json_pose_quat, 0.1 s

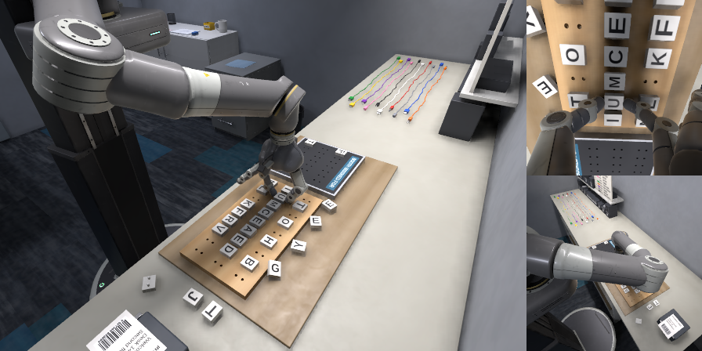R 511 94 828, 0 0 -100, -99 17 0, 30, tips 0 -29 176, 30 123 158, 0 25 178, -30 123 158. Camera 755 -492 1373, -36 71 -60, 90 44 -2
{"arm": {"position": [0.511, 0.094, 0.828], "rotation": [0.002, -0.645, 0.764, 0.000], "gripper": 0.030, "thumb": [0.000, -0.029, 0.176], "index": [0.030, 0.123, 0.158], "middle": [0.000, 0.025, 0.178], "ring": [-0.030, 0.123, 0.158]}}

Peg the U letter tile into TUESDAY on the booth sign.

{"arm": {"position": [0.512, 0.094, 0.834], "rotation": [0.003, -0.645, 0.764, 0.000], "gripper": 0.015, "thumb": [0.000, -0.023, 0.174], "index": [0.030, 0.116, 0.164], "middle": [0.000, 0.016, 0.175], "ring": [-0.030, 0.116, 0.164]}}
